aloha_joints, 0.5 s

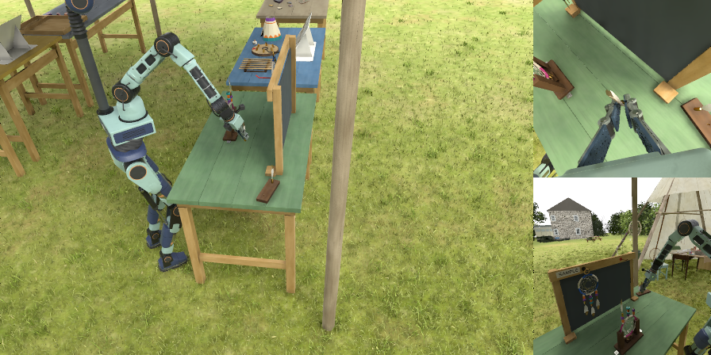R joints 44 43 -7 102 59 39 63, 488 -337 190, 47 16 -87, 34 -94 1, 11. Torso joints 403. Base. Camera -334 -1994 1360, 39 68 -62, 85 -52 -5
[0.768, 0.754, -0.126, 1.772, 1.026, 0.676, 1.098, 0.08, 0.403, 0.000, 0.000, 0.000]

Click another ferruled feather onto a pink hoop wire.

[0.605, 0.556, -0.094, 1.969, 0.988, 0.634, 1.173, 0.00, 0.403, 0.000, 0.000, 0.000]
